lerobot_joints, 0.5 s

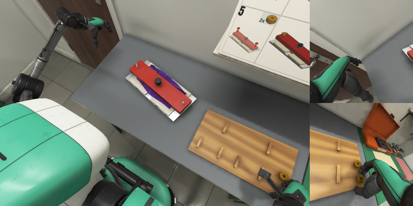R joints 95 115 -93 117 60 -50 49, 402 -563 24, 0 0 -100, 82 -57 0, 43, tips 15 18 125, 24 75 125, 6 76 125, -10 41 66, -21 39 59. L joints 67 57 -27 89 58 -82 14, 629 393 142, 1 1 -100, -100 0 -1, 96, tips 16 12 123, 24 -106 124, 6 -106 126, -10 -40 66, -21 -39 60. Torso joints 151. Base. Camera 205 -245 783, 33 31 -89, 52 -85 -10
{"right_j1.pos": 95.0, "right_j2.pos": 114.6, "right_j3.pos": -93.5, "right_j4.pos": 116.6, "right_j5.pos": 60.3, "right_j6.pos": -50.0, "right_j7.pos": 49.5, "right_grip.pos": 44, "right_thumb_x.pos": 15.0, "right_thumb_y.pos": 17.8, "right_thumb_z.pos": 124.5, "right_index_x.pos": 23.7, "right_index_y.pos": 75.4, "right_index_z.pos": 125.4, "right_middle_x.pos": 6.3, "right_middle_y.pos": 75.6, "right_middle_z.pos": 125.0, "right_ring_x.pos": -10.0, "right_ring_y.pos": 40.6, "right_ring_z.pos": 66.3, "right_little_x.pos": -20.9, "right_little_y.pos": 39.4, "right_little_z.pos": 59.2, "left_j1.pos": 66.6, "left_j2.pos": 57.3, "left_j3.pos": -27.1, "left_j4.pos": 89.4, "left_j5.pos": 57.8, "left_j6.pos": -81.6, "left_j7.pos": 13.6, "left_grip.pos": 100, "left_thumb_x.pos": 15.6, "left_thumb_y.pos": 11.8, "left_thumb_z.pos": 123.1, "left_index_x.pos": 23.9, "left_index_y.pos": -105.8, "left_index_z.pos": 124.3, "left_middle_x.pos": 5.9, "left_middle_y.pos": -106.1, "left_middle_z.pos": 125.6, "left_ring_x.pos": -10.1, "left_ring_y.pos": -40.4, "left_ring_z.pos": 66.3, "left_little_x.pos": -21.2, "left_little_y.pos": -38.9, "left_little_z.pos": 59.7, "t1.pos": 151.0, "forward.pos": 0.0, "left.pos": 0.0, "turn_left.pos": 0.0}

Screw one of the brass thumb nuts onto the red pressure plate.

{"right_j1.pos": 95.0, "right_j2.pos": 114.6, "right_j3.pos": -93.5, "right_j4.pos": 116.6, "right_j5.pos": 60.3, "right_j6.pos": -50.0, "right_j7.pos": 49.5, "right_grip.pos": 25, "right_thumb_x.pos": 15.1, "right_thumb_y.pos": 27.1, "right_thumb_z.pos": 124.6, "right_index_x.pos": 23.7, "right_index_y.pos": 65.4, "right_index_z.pos": 125.4, "right_middle_x.pos": 6.3, "right_middle_y.pos": 66.9, "right_middle_z.pos": 125.0, "right_ring_x.pos": -10.0, "right_ring_y.pos": 40.7, "right_ring_z.pos": 66.5, "right_little_x.pos": -21.0, "right_little_y.pos": 39.6, "right_little_z.pos": 58.4, "left_j1.pos": 66.6, "left_j2.pos": 57.3, "left_j3.pos": -27.1, "left_j4.pos": 89.4, "left_j5.pos": 57.8, "left_j6.pos": -81.6, "left_j7.pos": 13.6, "left_grip.pos": 100, "left_thumb_x.pos": 15.5, "left_thumb_y.pos": 12.0, "left_thumb_z.pos": 123.5, "left_index_x.pos": 24.1, "left_index_y.pos": -105.4, "left_index_z.pos": 124.2, "left_middle_x.pos": 6.0, "left_middle_y.pos": -105.8, "left_middle_z.pos": 125.5, "left_ring_x.pos": -10.1, "left_ring_y.pos": -39.8, "left_ring_z.pos": 66.4, "left_little_x.pos": -20.9, "left_little_y.pos": -38.9, "left_little_z.pos": 59.6, "t1.pos": 151.0, "forward.pos": 0.2, "left.pos": 0.0, "turn_left.pos": 0.0}
